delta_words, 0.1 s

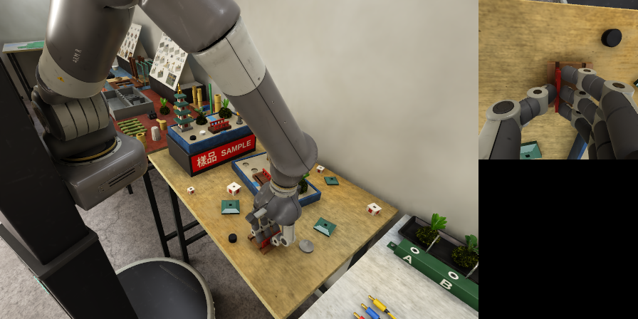R 89 540 430, -6 100 7, -60 -9 80, 2, tips 0 -14 177, 30 12 178, 0 11 179, -30 11 179. Base. Camera 581, 0 56 83, 100 0 0

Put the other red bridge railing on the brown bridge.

R right 0 close 2t500504497i500499499m500498498r500499499 B500500500
